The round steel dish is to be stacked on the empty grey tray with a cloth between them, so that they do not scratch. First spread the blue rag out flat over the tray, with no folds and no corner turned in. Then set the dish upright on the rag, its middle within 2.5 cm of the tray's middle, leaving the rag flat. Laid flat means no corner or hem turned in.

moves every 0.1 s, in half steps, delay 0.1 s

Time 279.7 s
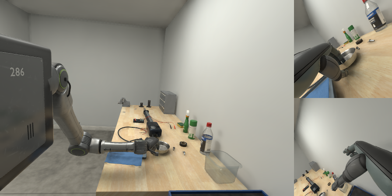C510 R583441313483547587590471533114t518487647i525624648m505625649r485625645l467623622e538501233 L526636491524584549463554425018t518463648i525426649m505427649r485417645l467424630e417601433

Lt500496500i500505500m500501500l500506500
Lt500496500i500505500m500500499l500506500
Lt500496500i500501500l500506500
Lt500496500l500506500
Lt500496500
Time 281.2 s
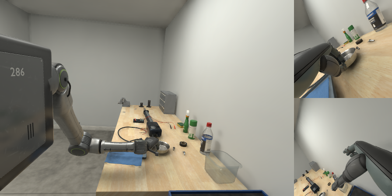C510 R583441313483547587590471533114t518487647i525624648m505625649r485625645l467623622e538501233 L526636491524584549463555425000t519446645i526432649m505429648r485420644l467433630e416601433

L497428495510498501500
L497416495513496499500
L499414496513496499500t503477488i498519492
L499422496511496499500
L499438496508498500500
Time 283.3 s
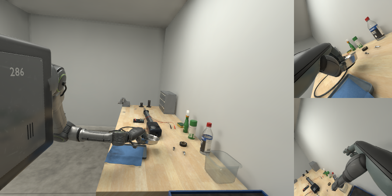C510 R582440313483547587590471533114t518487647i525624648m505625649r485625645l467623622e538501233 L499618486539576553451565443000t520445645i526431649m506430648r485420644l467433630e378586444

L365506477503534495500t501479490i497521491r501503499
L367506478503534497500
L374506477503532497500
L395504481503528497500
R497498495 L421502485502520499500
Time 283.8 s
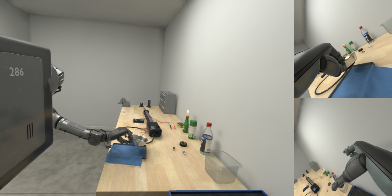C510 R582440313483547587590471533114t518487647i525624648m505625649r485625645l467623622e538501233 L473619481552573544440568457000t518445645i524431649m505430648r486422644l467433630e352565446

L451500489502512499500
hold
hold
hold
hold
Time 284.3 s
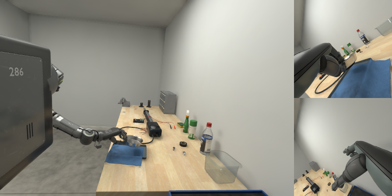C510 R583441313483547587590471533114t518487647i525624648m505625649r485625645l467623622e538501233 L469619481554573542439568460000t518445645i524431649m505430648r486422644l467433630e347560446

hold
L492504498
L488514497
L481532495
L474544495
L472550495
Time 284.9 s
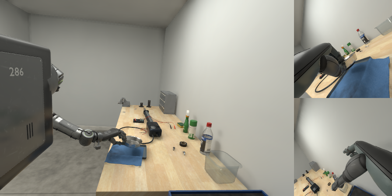C510 R583441313483547587590471533114t518487647i525624648m505625649r485625645l467623622e538501233 L467623480554573542439568460000t518445645i524431649m505430648r486422644l467433630e346563442

L472550495
L479546492t503479490i500522490m500507497r499501500
L483538493
L489526493
L493518496500500500500t502484493i499516494m500505498
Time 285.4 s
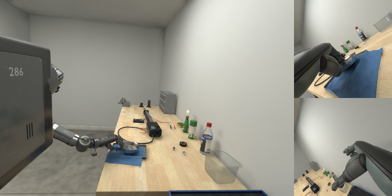C510 R583440313483547587590471533114t518487647i525624648m505625649r485625645l467623622e538501233 L463633480554573542439568460000t519445645i525431649m505430648r485421644l467433630e345569436

Lt500495498i500506498m500502499r500501500
Lt500501500i500499500m500499500r501500500
Lr500499500l500499500
L499498498i500499500m500499500r500498500l500498500
Lt500500499i500499500m500499500l500498500
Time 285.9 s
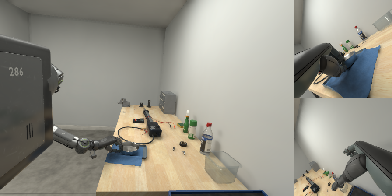C510 R583441313483547587590471533114t518487647i525624648m505625649r485625645l467623622e538501233 L463635480554573542439568460001t518448646i525429649m505428649r486420644l467432630e345571435

Lt500502500i500497500m500497500r500497500l500496500
Lt500511501i500494500m500494500r500494500l500492500
Lt500513502l500492500
Lt500511502i500498500r500498500l500494500
Lt500506501m500500501
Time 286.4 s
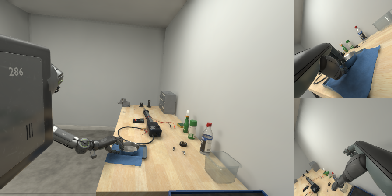C510 R583441313483547587590471533114t518487647i525624648m505625649r485625645l467623622e538501233 L463634480554573542439568460018t518459647i525423649m505422649r485414644l467423630e345571435

Li500501500m500502501r500502500
Lt500502500m500502500r500502500
Lr500503500
hold
Lr500503501
hold
L499496498t500503500i500498500m500498500r499500500l500498500
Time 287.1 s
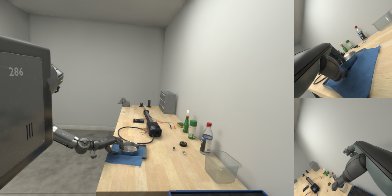C510 R583441313483547587590471533114t518487647i525624648m505625649r485625645l467623622e538501233 L463635480554573542439568460021t518464648i525424649m505424649r485419645l467421630e345571435

L497490497t500504500i500496500m500496500r500498500l500496500
L497480497r500499500
L495466497498500501500r500501500
L495450497t500502500i500499500m500499500r500501500l500498500
L492436500497500503500t500505501i500495500m500495500r500497500l500495500
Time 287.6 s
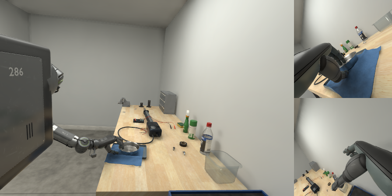C510 R583440313483547587590471533114t518487647i525624648m505625649r485625645l467623622e538501233 L463631479554574542439568459029t518467648i525420649m505420649r485418645l467417630e344567437

L488424507497500505500t500510501i500492500m500492500r500493500l500492500
L482414520497502505500t500514500i500490500m500490500r500490500l500491500
L477408533496500507500t500514500i500490500m500490500r500489500l500490500
L474408543496500507500t500507500r500493500
L474412545t500502500
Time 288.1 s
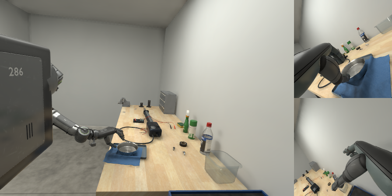C510 R583440312483547587590471533114t518487647i525624648m505625649r485625645l467623622e538501233 L459616483551577539436564458058t518484648i525408649m505407649r485406645l467404630e344542453

L480428538498500506500t500499500
L484446529
L492466516
hold
hold
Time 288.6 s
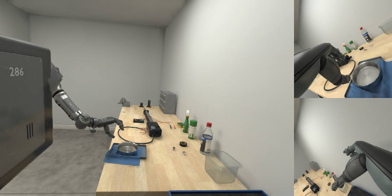C510 R583441312483547587590471533114t518487647i525624648m505625649r485625645l467623622e538501233 L456605490548579538434561457060t518484648i525406649m505406649r485405645l467402630e352520465

hold
hold
hold
L503516490495502503500
L505538481492506506500
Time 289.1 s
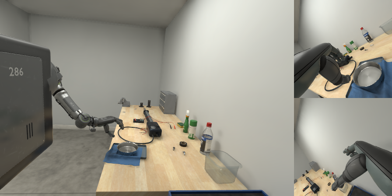C510 R583440312483547587590471533114t518487647i525624648m505625649r485625645l467623622e538501233 L456605490548579538434562457060t518484648i525406649m505406649r485405645l467402630e351520464

L510566470487510509500
L514582464485512510500
L516586469487510511500
L517578475490508508500
L518560488
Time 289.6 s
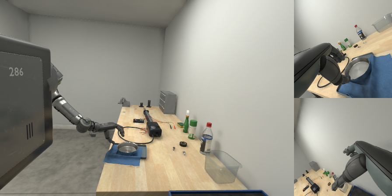C510 R582440313483547587590471533114t518487647i525624648m505625649r485625645l467623622e538501233 L459620484545585529428553456060t518483648i525406649m505406649r485405645l467402630e347538457

L519544497
L520524503
L521512506498500501500
L523502508
L523498508
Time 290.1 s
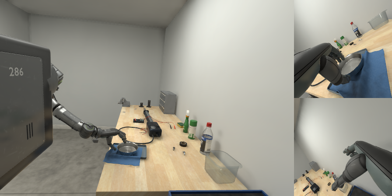C510 R583440312483547587590471533114t518487647i525624648m505625649r485625645l467623622e538501233 L463626484545585526427552456060t518483648i525406649m505406649r485405645l467402630e349547455

L519496507
L515496506
L506490502
L497482497
L485468494t500498500
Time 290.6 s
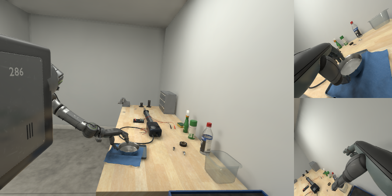C510 R583441313483547587590471533114t518487647i525624648m505625649r485625645l467623622e538501233 L466626486544586526426551456060t518484648i525406649m505406649r485405645l467402630e351547457

L475456493502500499500
L467442502505498495500t500499500
L460432510508494494500
L455424521513492491500
L453420529515490490500
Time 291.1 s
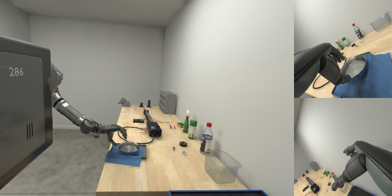C510 R583440312483547587590471533114t518487647i525624648m505625649r485625645l467623622e538501233 L460615487546584530429555456059t518483648i525406649m505406649r485405645l467402630e350531462

L460428527513490489500
L470444521511492490500
L482464512
hold
L493490502
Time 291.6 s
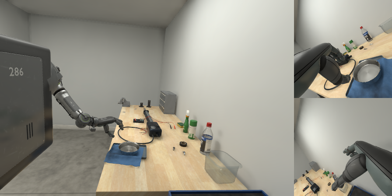C510 R583441312483547587590471533114t518487647i525624648m505625649r485625645l467623622e538501233 L455605492548579537434561456059t518483648i525406649m505406649r485405645l467402630e352517465

hold
L496496499
hold
hold
hold
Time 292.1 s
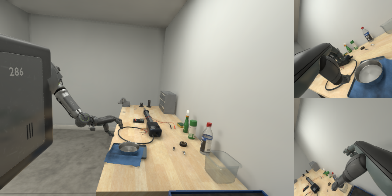C510 R583440313483547587590471533114t518487647i525624648m505625649r485625645l467623622e538501233 L455604492548579538434561456059t518483648i525406649m505406649r485405645l467402630e352517465

hold
hold
hold
hold
hold
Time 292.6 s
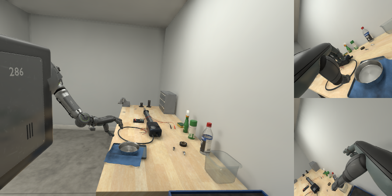C510 R583440313483547587590471533114t518487647i525624648m505625649r485625645l467623622e538501233 L455604492548579538434561456059t518483648i525406649m505406649r485405645l467402630e352517465

done
